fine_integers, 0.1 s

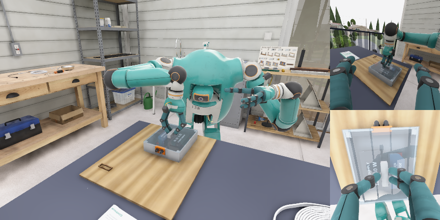R 438 -163 81, 1 -7 -100, -40 -91 6, 17, tips 0 -18 144, 12 16 146, -12 16 146. L 413 86 231, 19 -98 -7, -98 -20 5, 126, tips 0 75 145, 12 -74 147, -12 -74 147. Camera 1139 -125 454, -92 -9 -37, -9 100 0
43768,-16261,8092,30082,-6337,399,1672,0,-1808,14422,1151,1564,14633,-1151,1585,14612,41310,8607,23060,14288,-11142,12750,12610,0,7515,14544,1151,-7410,14652,-1151,-7410,14652

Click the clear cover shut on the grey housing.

44354,-16121,10508,30479,-6397,1553,3902,0,-2890,14532,1151,2816,14659,-1151,2741,14636,41294,8607,23063,14285,-11142,12750,12610,0,7515,14544,1152,-7410,14652,-1151,-7410,14652
